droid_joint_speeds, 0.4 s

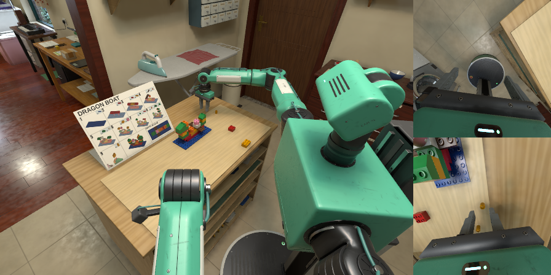R joints 77 90 -81 86 90 -86 -61, 458 -699 78, -1 1 -100, 84 -55 -1, 34. L joints 101 48 -76 128 -70 102 -91, 412 176 253, 0 0 -100, 10 -99 0, 110. Torso joints 555. Base. Camera 354 414 792, 6 -76 -65, -99 -10 3

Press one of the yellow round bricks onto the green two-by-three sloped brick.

[-0.09, 0.00, -0.06, -0.03, 0.01, 0.14, -0.03, 0.69, 0.00, 0.00, 0.00, 0.00, 0.00, 0.00, 0.00, 0.00, 0.000, 0.000, 0.000, 0.000]
